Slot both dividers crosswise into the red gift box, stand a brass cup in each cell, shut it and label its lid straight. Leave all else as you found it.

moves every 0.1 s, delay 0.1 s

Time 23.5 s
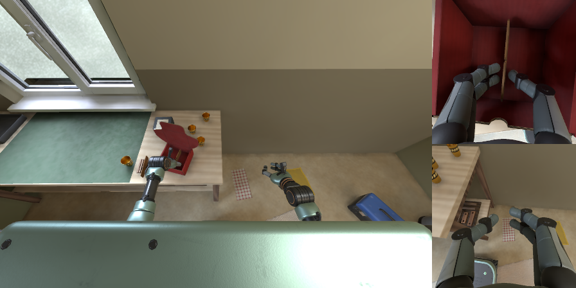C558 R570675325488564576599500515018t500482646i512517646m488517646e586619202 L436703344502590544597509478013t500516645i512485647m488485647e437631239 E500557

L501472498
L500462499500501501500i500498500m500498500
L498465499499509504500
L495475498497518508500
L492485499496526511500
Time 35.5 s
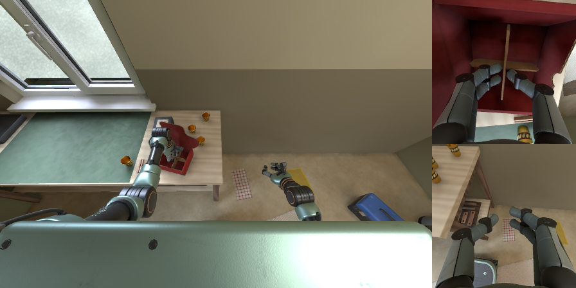C558 R570675325488564576599500515018t500482646i512517646m488517646e586619201 L436697350501600502477502403010t500515645i512487647m488487647e439623269 E500557

hold
Lt500500501
hold
L501498499
L501496499
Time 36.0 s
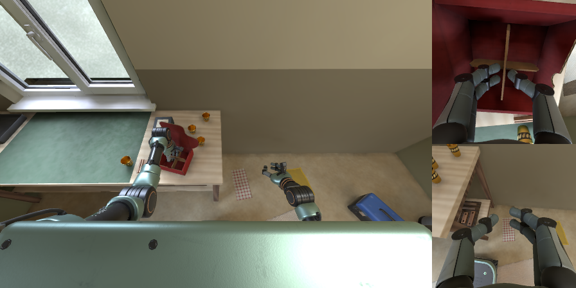C558 R570675325488564576599500515018t500482646i512517646m488517646e586619201 L436697350501600502477502403012t500515646i512486647m488486647e439623269 E500557

L501493498
L500489498
L501487498500497499500
L501489498500491499500
L502493498501483498500
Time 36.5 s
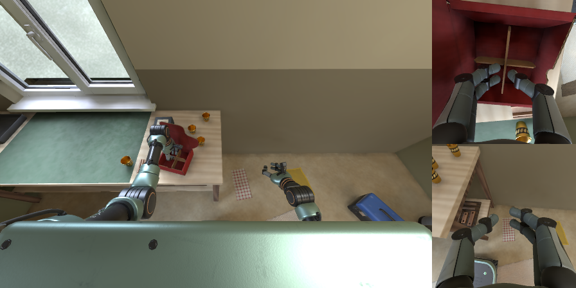C558 R570675325488564576599500515018t500482646i512517646m488517646e586619201 L436691350502600502483502402012t500515646i512486647m488486647e438623268 E500557

L502497498502474497500
L503499498503469497500
L503499498503467497500
L503500498503467497500
L503500499503468497500
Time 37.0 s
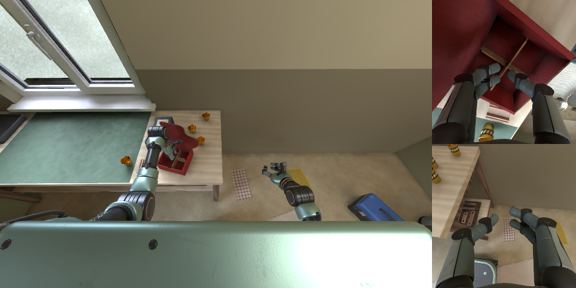C558 R570675325488564576599500515018t500482646i512517646m488517646e586619201 L437690350504600508532506405012t500515646i512486647m488486647e438624265 E500557

L503501498502468496500
L503500498502470496500
L503500498502475497500
L503500498502483499500
L502500499501491500500
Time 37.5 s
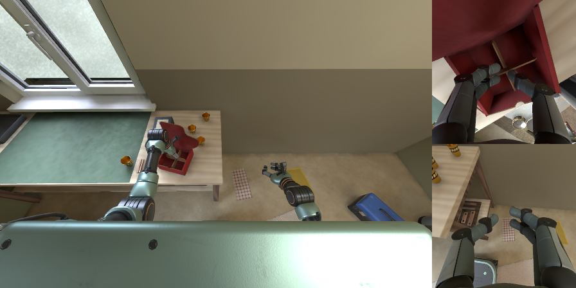C558 R570675325488564576599500515018t500482646i512517646m488517646e586619201 L438691350505599514575506434012t500515646i512486647m488486647e438626261 E500557

L501500499
hold
L501500498500500500500
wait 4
L500501499
L500503498
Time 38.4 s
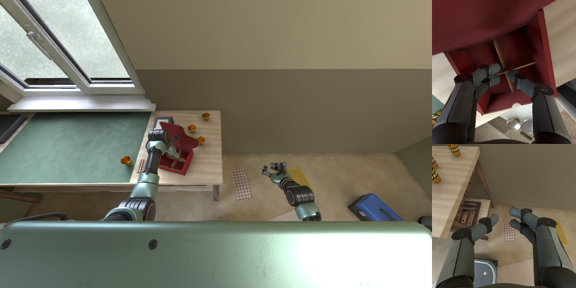C558 R570675325488564576599500515018t500482646i512517646m488517646e586619201 L439691350504599515579506439012t500515646i512486647m488486647e439626260 E500557

L501505498
L501506498
L501505499501501500500
L501505499
L501506498500500500500
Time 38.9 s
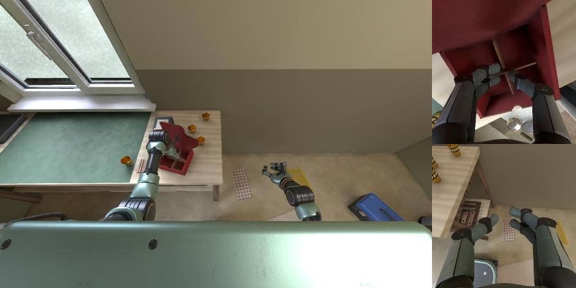C558 R570675325488564576599500515018t500482646i512517646m488517646e586619201 L438693350504599515578506438012t500515646i512486647m488486647e438626260 E500557

L501506498
L501506499
L501505499
L501505499
L501505498
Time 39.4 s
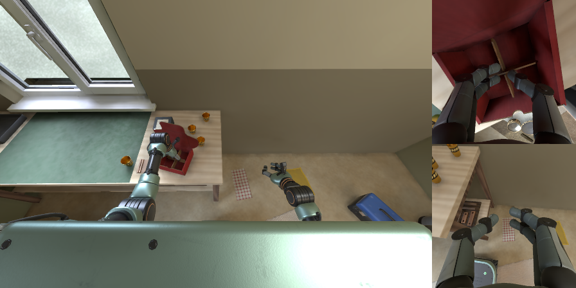C558 R570675325488564576599500515018t500482646i512517646m488517646e586619201 L438696350504599515578506438012t500515646i512486647m488486647e438626261 E500557

L501505499
L501506498
L501506498
L500507498t500501500
hold
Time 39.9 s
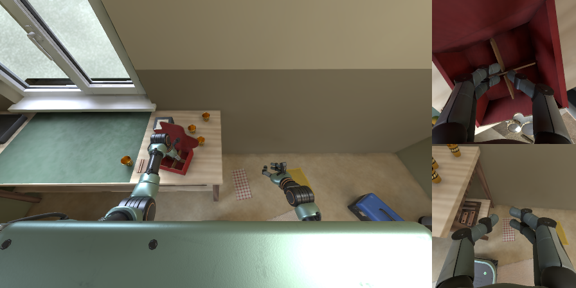C558 R570675325488564576599500515018t500482646i512517646m488517646e585619202 L438697351504599516578507438011t500514645i512486647m488486646e438626262 E500557

hold
hold
Lt500501501
hold
hold
Lm500499501
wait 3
Lt500501502
hold
hold
Lm500499501
Lt500502501
Lt500503501
hold
L500505498t500506501i500497500m500496501
L501496497t500507501m500495501
L499485497m500494501
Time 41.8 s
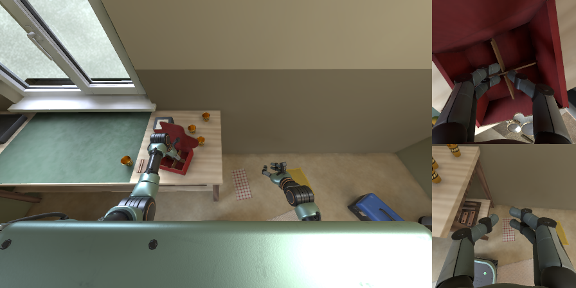C558 R570675325488564576599500515018t500482646i512517646m488517646e585619202 L438697351504599515578506438014t500516646i512485647m488486647e438626262 E500557

L494471496501500500500t500502500m500497500
L485468491501501500500t500498499m500500499
L471481485502501499500
L459493484503500499500
L452498487503496499500m500501500
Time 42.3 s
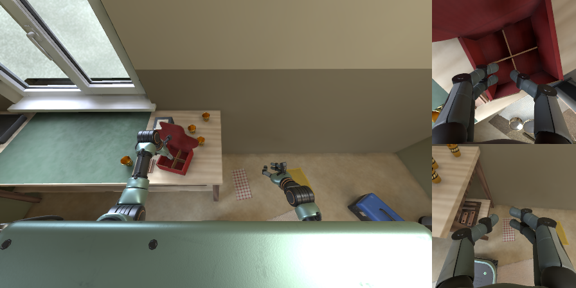C558 R570675325488564576599500516018t500482646i512517646m488517646e586619202 L426685346505598518578507438019t500519646i512483647m488483647e426627253 E500557

L450498491503492500500
L448497493503490500500
L448496494503489500500
L448496494503489501500
L449497495504492501500
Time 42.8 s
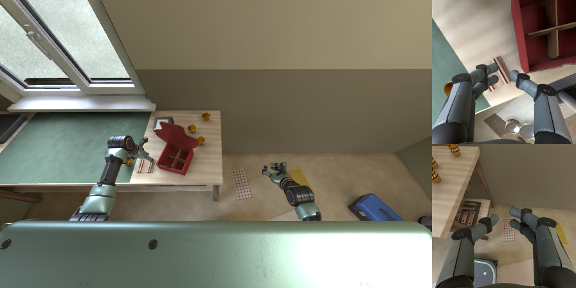C558 R570675325488564576599500516018t500482646i512517646m488517646e586619201 L398684342502597524588510453018t500519645i512483647m488483647e405620247 E500557

L449499496505497501500
L449501497505501501500
L451504498505505502500
L458507498505506502500
L476513498503505502500
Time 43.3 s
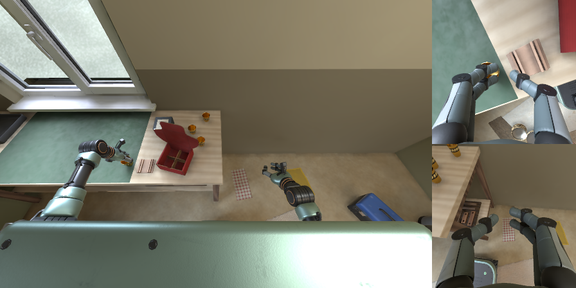C558 R570675325488564576599500515018t500482646i512517646m488517646e586619201 L373685342501595532587515453018t500518645i512483647m488483647e392613245 E500557

L492515498502502501500
L501509498
hold
hold
L501500499
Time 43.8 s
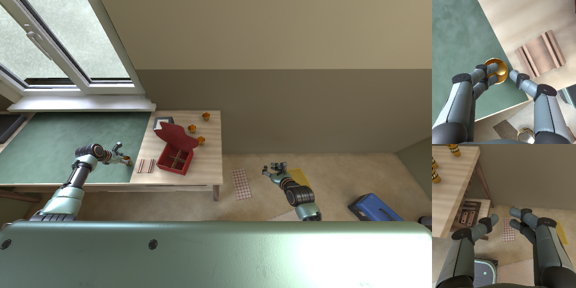C558 R570675325488564576599500515018t500482646i512517646m488517646e586619201 L369689341501594534585517451018t500518645i512483647m488483647e392612246 E500557

L501500499
L501501498
L501506497
L501512496
L501517497499500501500
